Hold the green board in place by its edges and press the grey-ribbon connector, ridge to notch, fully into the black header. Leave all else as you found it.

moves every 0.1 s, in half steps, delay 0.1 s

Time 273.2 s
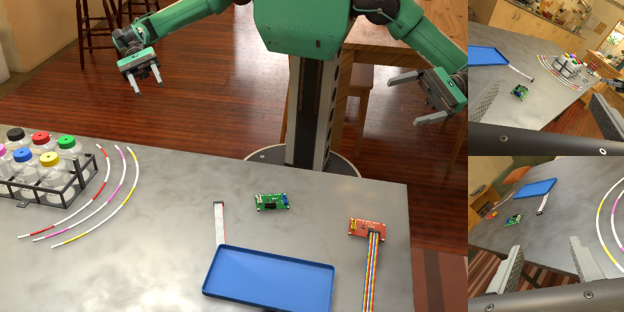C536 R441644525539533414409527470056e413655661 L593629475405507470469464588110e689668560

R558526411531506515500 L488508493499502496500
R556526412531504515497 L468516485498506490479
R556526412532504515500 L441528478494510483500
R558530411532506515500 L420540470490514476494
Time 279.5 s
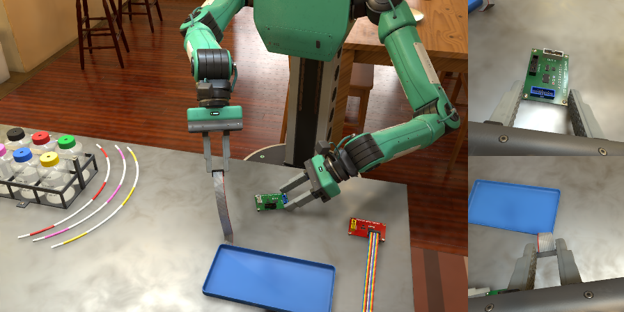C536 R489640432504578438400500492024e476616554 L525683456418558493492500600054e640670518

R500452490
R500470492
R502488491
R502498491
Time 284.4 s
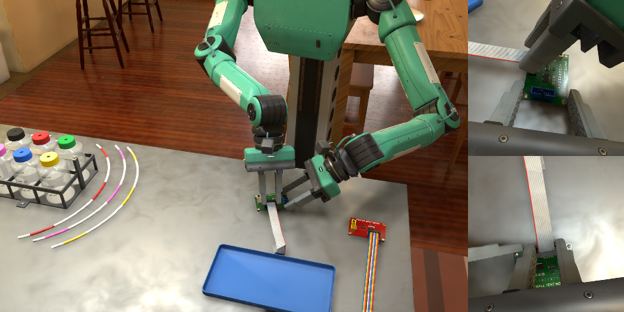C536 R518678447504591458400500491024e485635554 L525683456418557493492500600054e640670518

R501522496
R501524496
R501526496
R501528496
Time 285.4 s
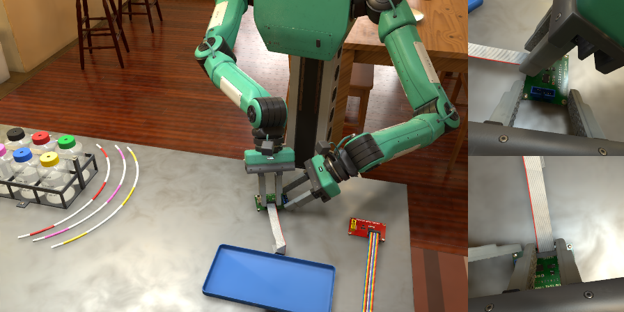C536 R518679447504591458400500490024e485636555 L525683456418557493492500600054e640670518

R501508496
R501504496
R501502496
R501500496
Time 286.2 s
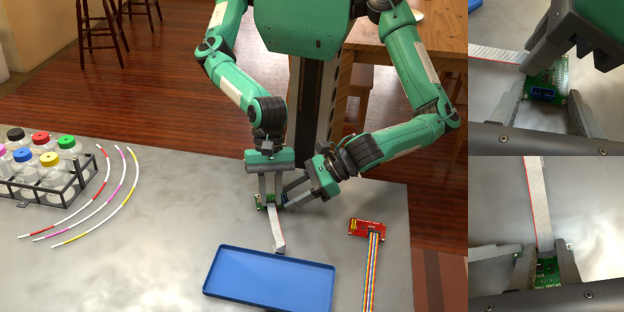C536 R518679447504591459400500491024e485635555 L525683456418557493492501600054e640670518

R501506496500500500510 L501506496502500500515
hold
hold
hold
R501502496 L504502499
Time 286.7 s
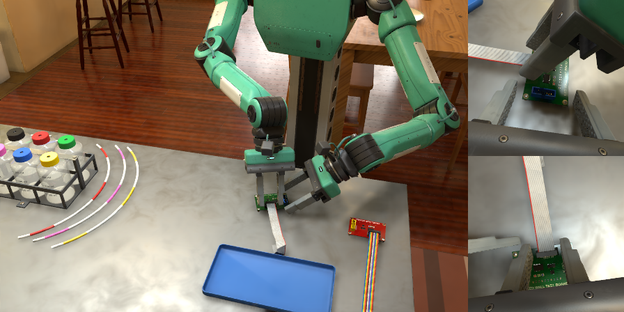C536 R518679448504591459400500491034e484636555 L525683455418558494492500600069e640670518

R500486500e473506507 L515490500
R500464506500500500511 L531476500500500500504
R498438517 L548454500
R498420523502500500523 L558438502500500500507
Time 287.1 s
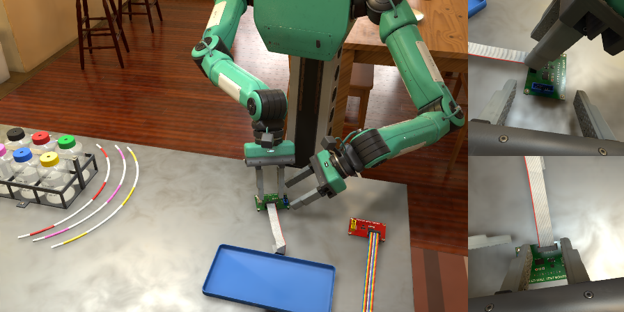C536 R518673449504591459400500491044e483635555 L529679456419558493492500600073e643669518

R499416527 L558430502
R499422527500498500506 L550434502
R497442521 L537448501e524480498
R499462513502500500500 L525466500
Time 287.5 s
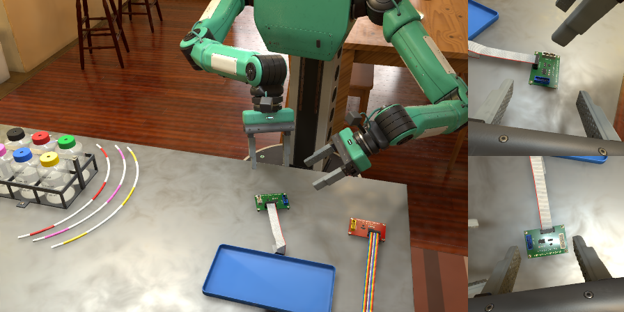C536 R517655456504591458400500490064e474629556 L541664457419558493492501600077e653662518

R501484504 L514486497
L505498497500502500503
hold
hold
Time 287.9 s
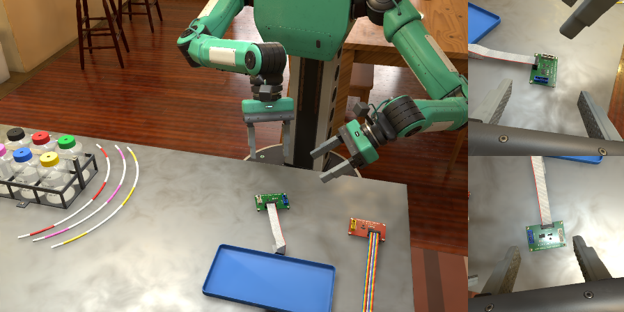C536 R517652458504591459400500491064e473627556 L543660457419558494493501600080e655661518

hold
hold
hold
hold
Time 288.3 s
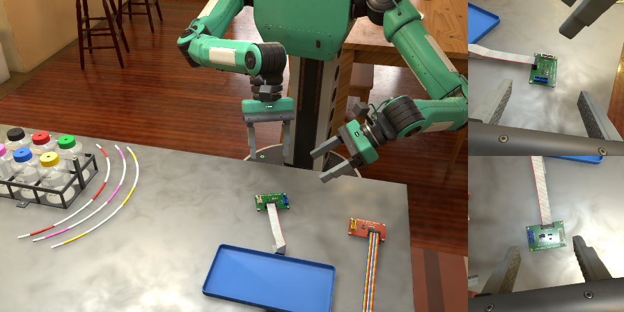C536 R517652458504591459400500490064e473627556 L543660457419558494493501600080e655661518

hold
hold
hold
hold
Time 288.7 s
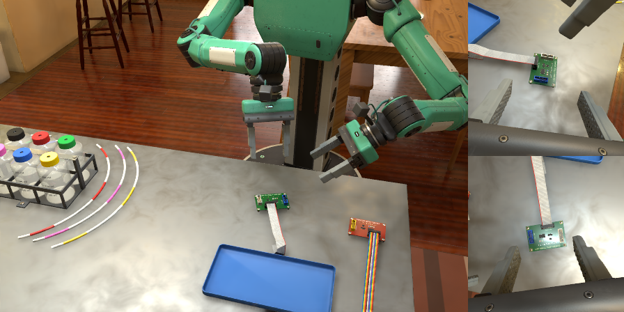C536 R517652458504591459400500490064e473627556 L543660457419558494493501600080e655661518

done
